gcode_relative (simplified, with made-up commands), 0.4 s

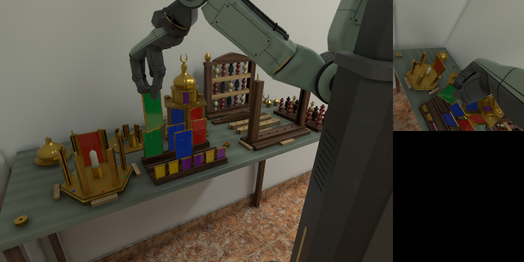R 114 476 249, 2 1 -100, 45 89 2, 0, tips 20 47 148, 30 65 150, 9 64 150, -13 51 67. Base. Camera -457 284 423, 89 12 -43, 13 -99 -1

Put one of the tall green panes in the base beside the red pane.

G91 G1 X-35.3 Y102.0 Z13.6 A0.8 B-0.3 C13.9 S0.0
